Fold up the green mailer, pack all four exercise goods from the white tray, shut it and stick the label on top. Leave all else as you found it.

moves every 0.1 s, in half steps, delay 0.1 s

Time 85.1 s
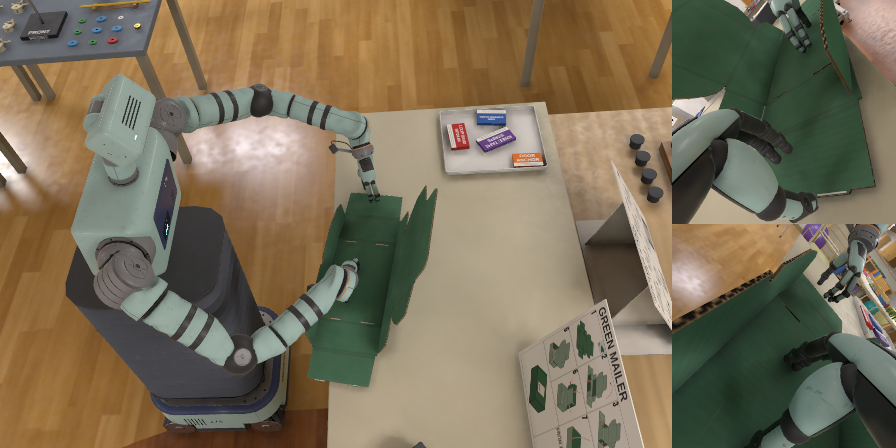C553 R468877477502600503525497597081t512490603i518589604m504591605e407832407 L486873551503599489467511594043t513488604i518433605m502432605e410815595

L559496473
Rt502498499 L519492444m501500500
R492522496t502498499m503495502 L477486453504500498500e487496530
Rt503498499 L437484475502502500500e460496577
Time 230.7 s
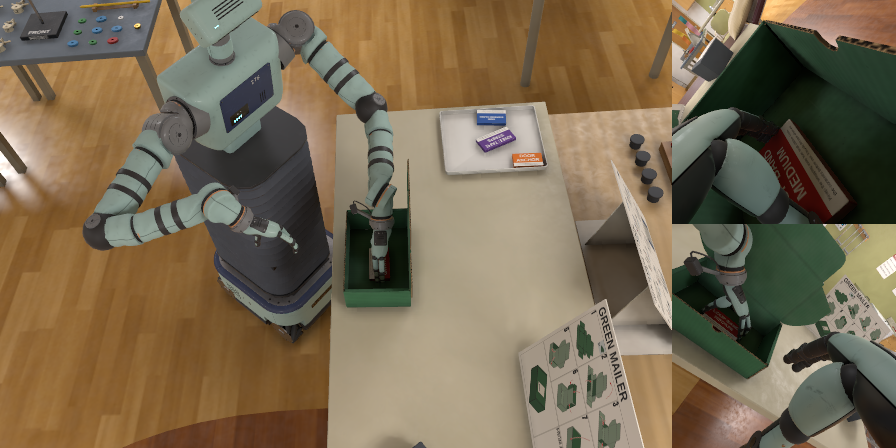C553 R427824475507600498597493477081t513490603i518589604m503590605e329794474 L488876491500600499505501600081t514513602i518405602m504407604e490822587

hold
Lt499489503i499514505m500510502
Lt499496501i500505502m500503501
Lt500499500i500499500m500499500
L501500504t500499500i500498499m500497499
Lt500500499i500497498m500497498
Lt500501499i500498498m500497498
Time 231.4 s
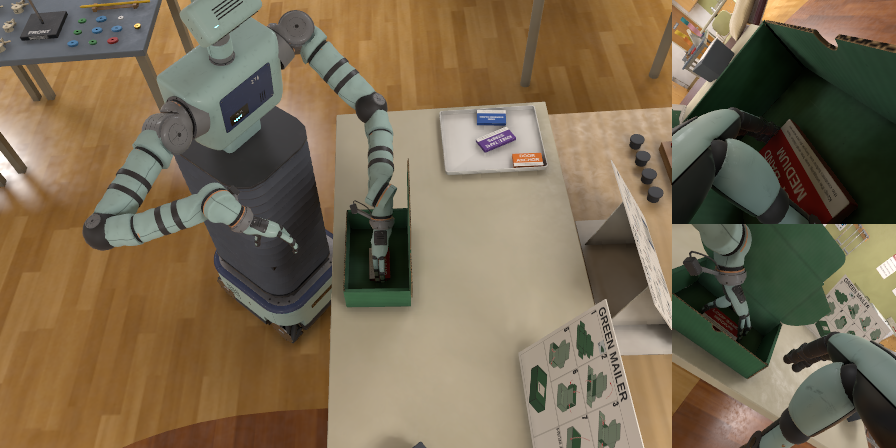C553 R427824475507600499597493477081t513490603i518589604m503590605e329794474 L489876491500600498505502600081t514515601i518404601m504405604e490822587

Lt501505497i500493495m500495496
Lt500508495i500492493m500494495
Lt498508495i500492492
Lt497503498i500497496
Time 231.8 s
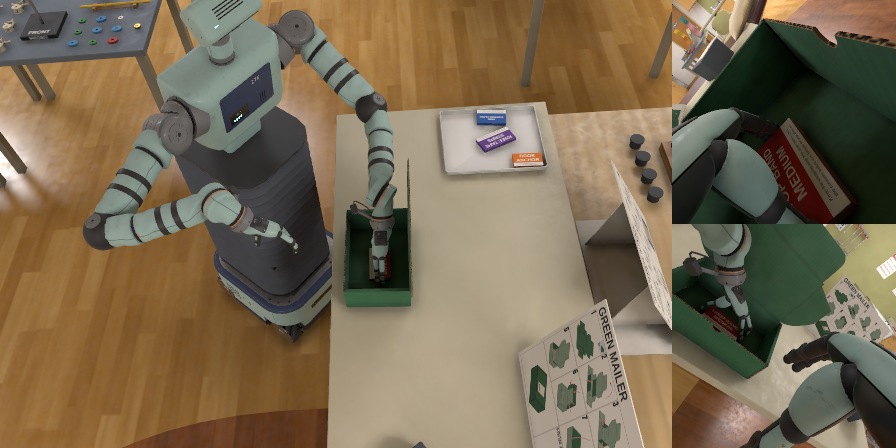C553 R427824475507600499597493477081t513490603i518589604m503590605e329794474 L489877491500600499504501600081t515520599i518399599m504401600e490822587

Lt499500499i500501500
Lt500499501m499500500
L500490503t500499500i500503502
L498464504
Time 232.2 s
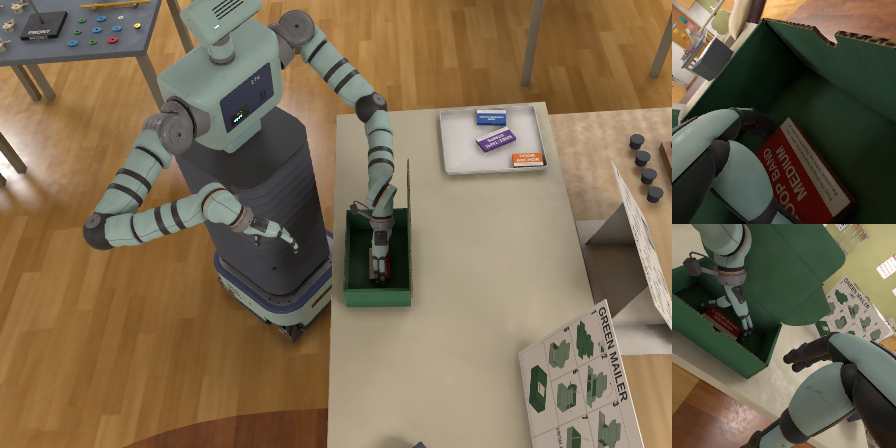C553 R427824475507600498597493477081t513490603i518589604m503590605e329794474 L489877491500600499504501600081t513523596i518397596m504398598e490822587

L497436505
L494410511
L490398519
L490406541
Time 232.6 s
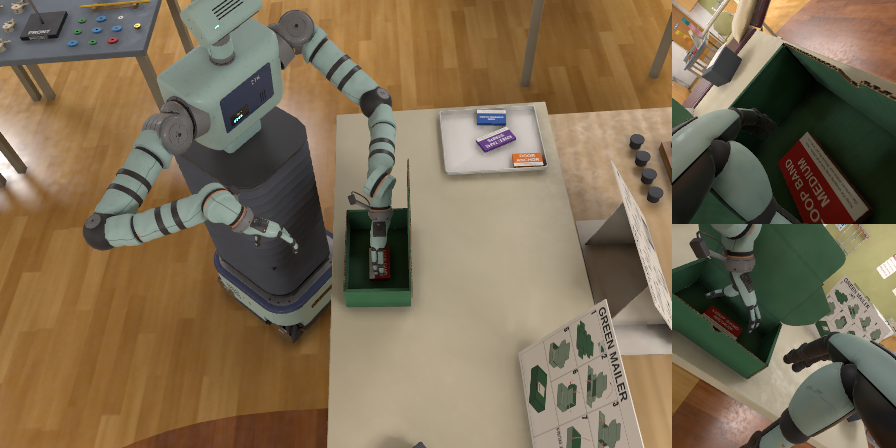C553 R427824475507600499597493477081t513490603i518589604m503590605e329794474 L488864492500600499504501600081t513522596i518399596m503398598e494818589

L492424566500498500500
L496454589501496501500
L501484606501496501500
L503494612501496501500
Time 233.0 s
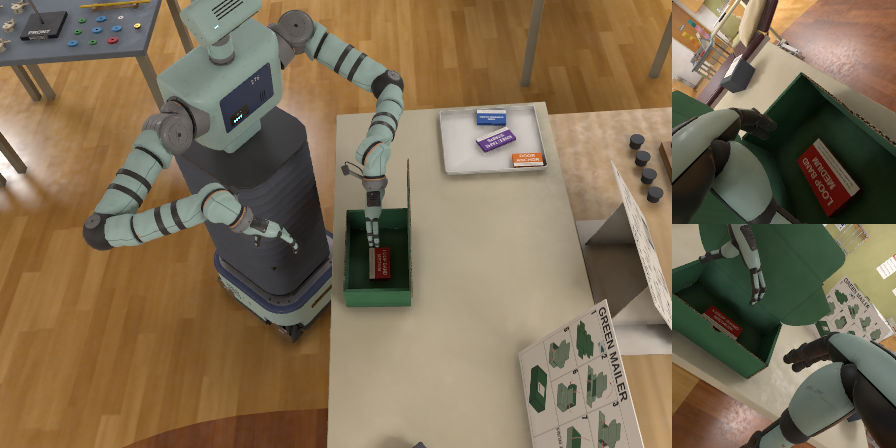C553 R427824475507600499597493477081t513490603i518589604m503590605e329794474 L486848505501600498502502600081t513522596i518399597m503398598e504813601

L502496613
L503496612503496503500
L507498611503494503500
L517498610503490500500
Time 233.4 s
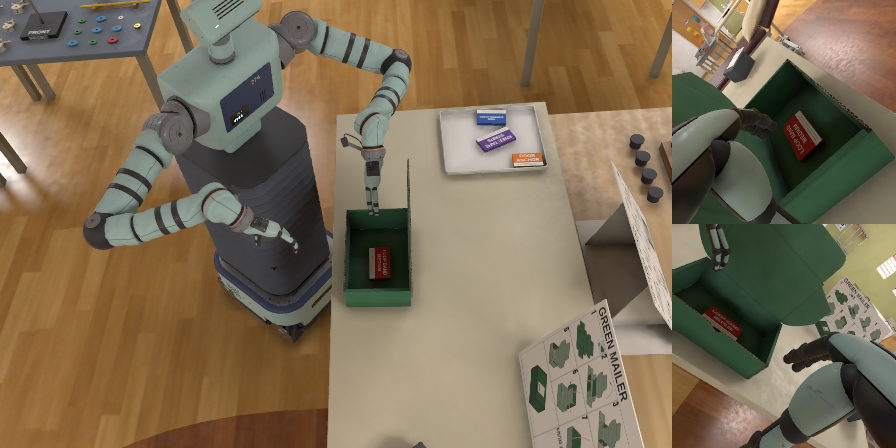C553 R427824475507600499597493477081t513490603i518589604m503590605e329794474 L487848529500600498499502600081t513522596i518399597m503398598e510814623

L528498607503486500500
L542498602501480501500
L555500595501476501500
L565502589501472501500
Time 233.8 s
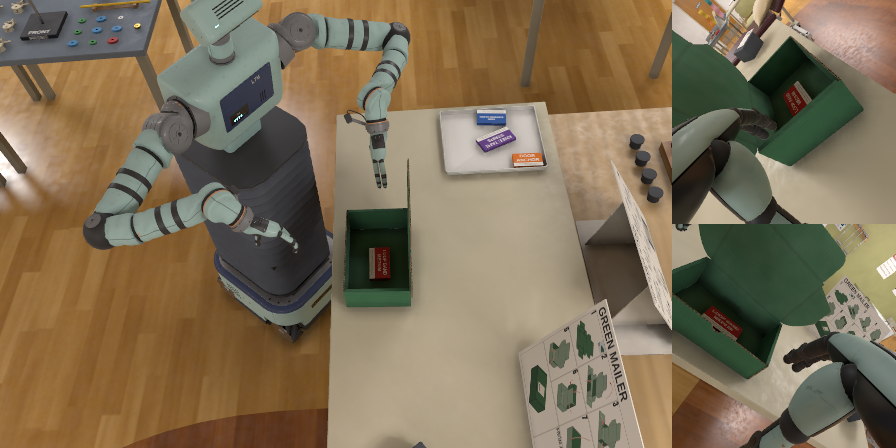C553 R427824475507600499597493477081t513490603i518589604m503590605e329794474 L493847552501600498488502599081t513522596i518399597m503398598e510808648

L573502585501468501500
L576502580503466500500e474458571
L579502574501466499500
L581504567500464500500
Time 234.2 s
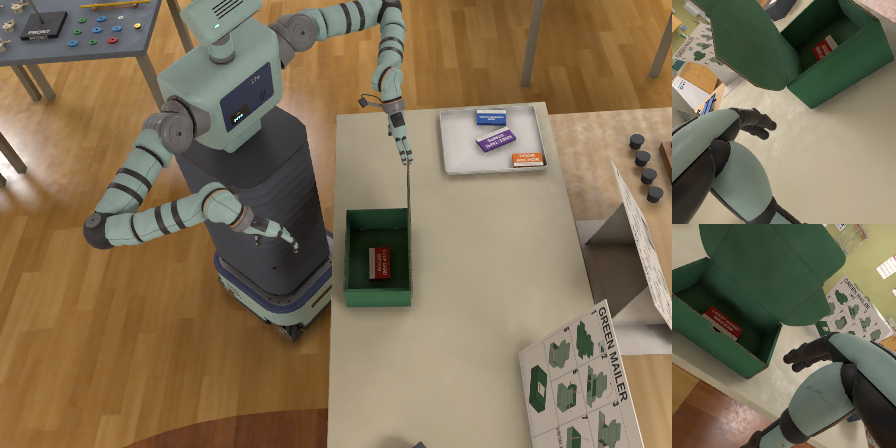C553 R427824475507600499597493477081t513490603i518589604m503590605e329794474 L509848571500600499465501594081t513522596i518399597m503398598e505798667

L580506563500462500500
L579504559501462499500
L579504556501462499500
L582506556501462499500
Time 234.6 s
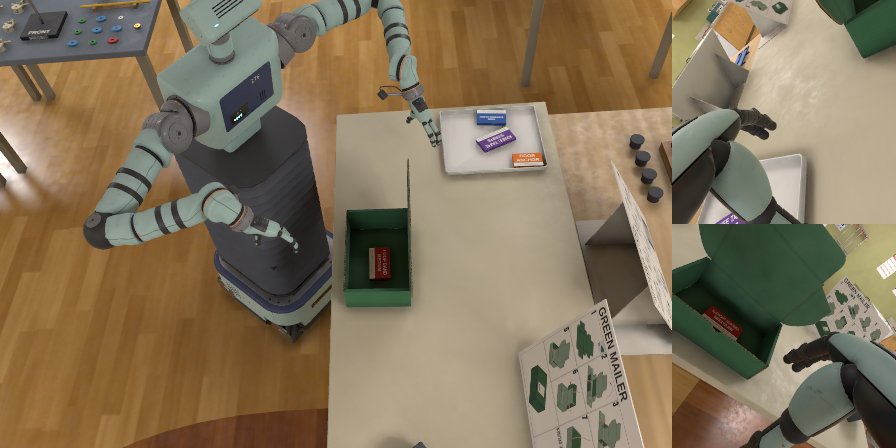C553 R427824476507600498597493477081t513490603i518589604m503590605e329794474 L527849585500600499440501580081t513522596i518399597m503398598e501790676

L582506556501462499500
L583506557500462500500
L586506558500462500500
L587506559501464499500
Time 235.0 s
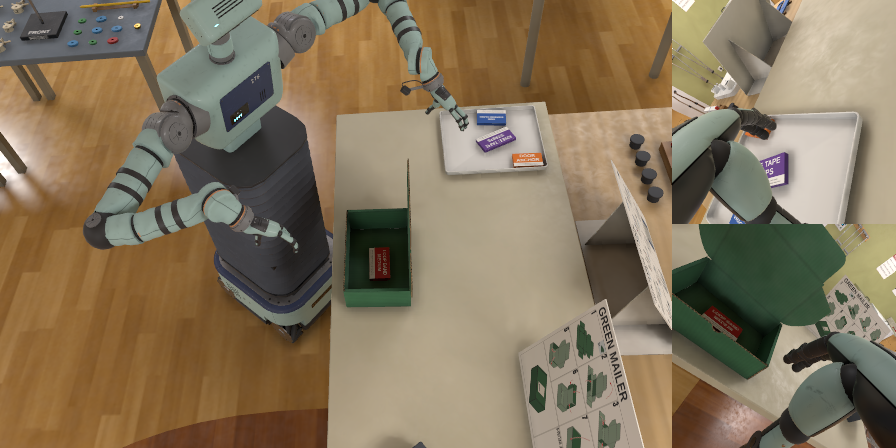C553 R427824475507600498597493477081t513490603i518589604m503590605e329794474 L546851597500600499420501560081t513522596i518399597m503398598e499787678

L588506561500464497500
L588508561500462497500
L587508559501464499500
L589506558501464499500
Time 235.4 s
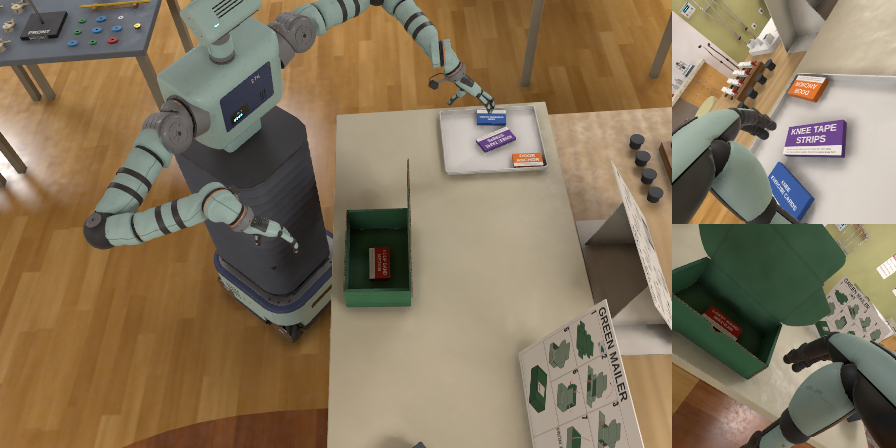C553 R427824476507600498597493477081t513490603i518589604m503590605e329794474 L566853611500600499406501535081t513522596i518399597m503398598e500790676

L583506555501466499500
L548504533501480499500
L512500511
hold
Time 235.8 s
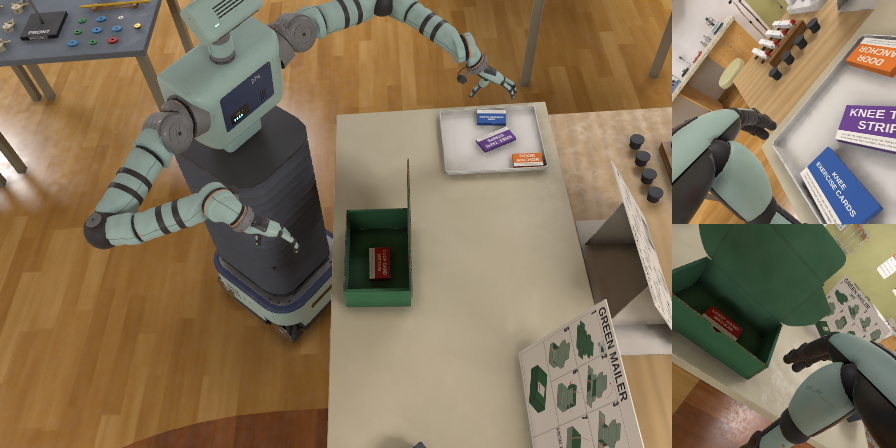C553 R427824476507600498597493477081t513490603i518589604m503590605e329794474 L583855622500600499401500513081t513522596i518399597m503398598e503795671

L496496498
hold
hold
L499498499
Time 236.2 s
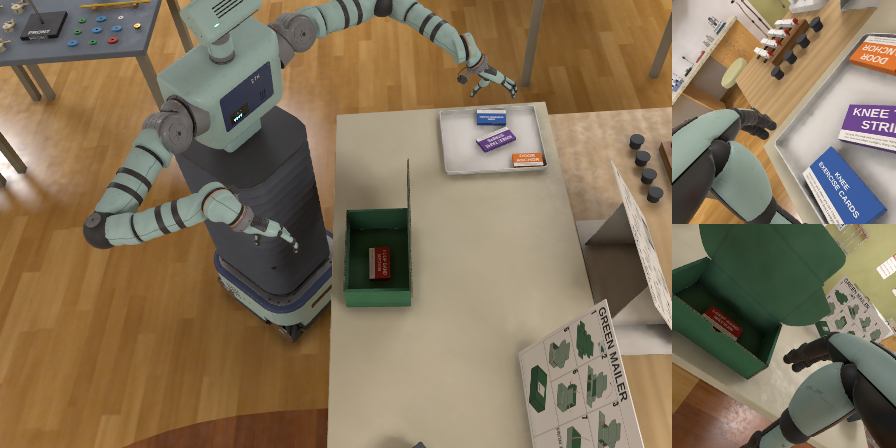C553 R427824476507600498597493477081t513490603i518589604m503590605e329794474 L583855622501600500401501513081t513522596i518399597m503398598e503795671

hold
L499496499
hold
hold
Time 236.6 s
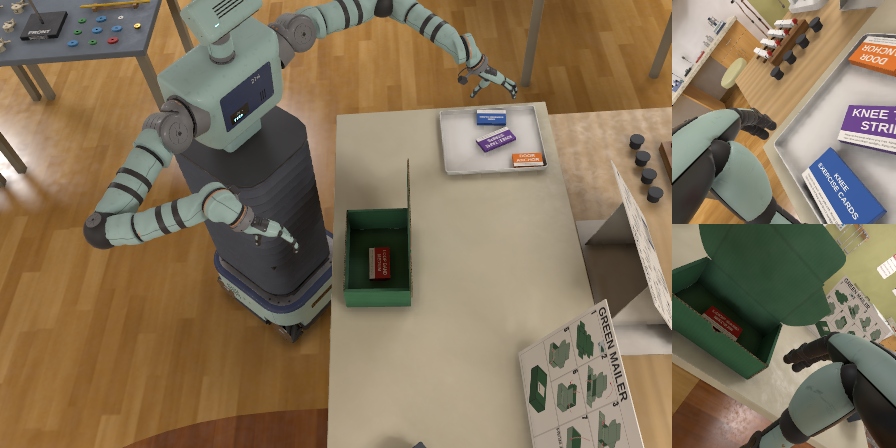C553 R427824476507600498597493477081t513490603i518589604m503590605e329794474 L583855621501600500401501513081t513522596i518399597m503398598e503796671

hold
L497536503t500499501i500499500m500501501
L498572504500498497500t500495503i499501501m500503501
L500572503t500499501m500502501
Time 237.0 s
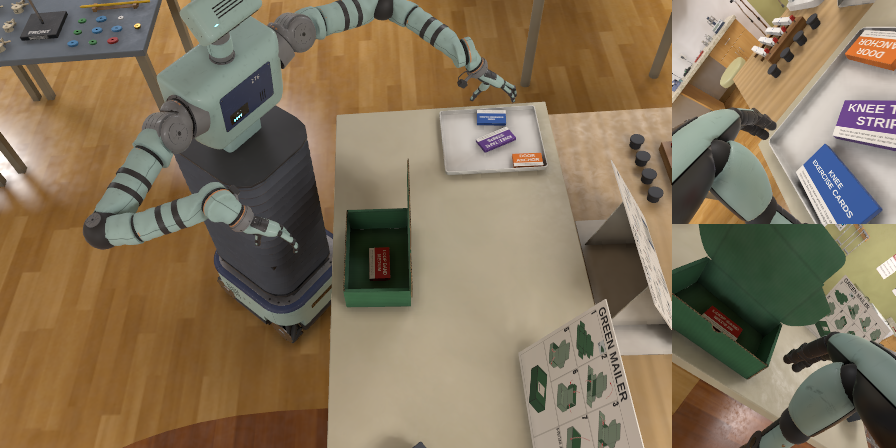C553 R427824476507600498597493477081t513490603i518589604m503590605e329794474 L583861622501600500401501513081t513522597i518398596m503399599e503798671

L499558501t500497502i500502501m500502501
L497548500t500502500m500499500
L497538500m500499500
L496520501t500502499
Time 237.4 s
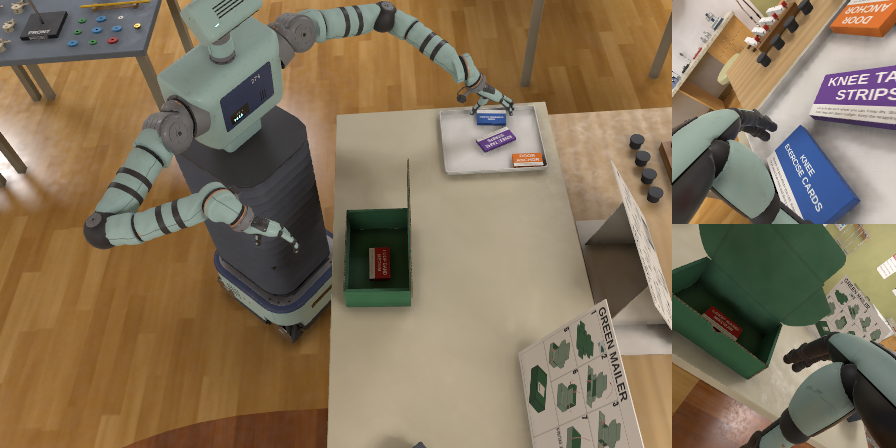C553 R427824476507600498597493477081t513490603i518589604m503590605e329794474 L583874622502600500401502512081t513520598i518400598m503400599e503806668

L496504501500500500500
L499498501
hold
hold
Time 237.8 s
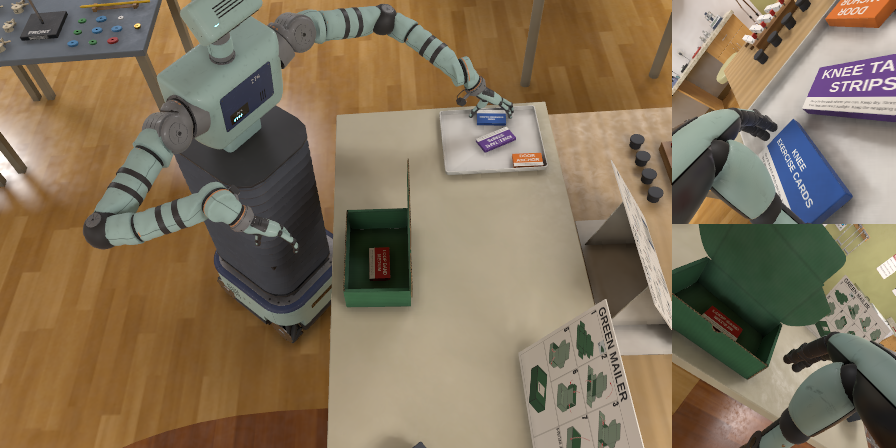C553 R427824476507600498597493477081t513490603i518589604m503590605e329794474 L583877622501600500401501512081t513521598i518400598m503400599e503808667

L497496500
hold
Lt500494503i500504503m500507504
Lt500489506i500510506m500512506
Lt500489506i500511507m500513506
Li500512505m500512503
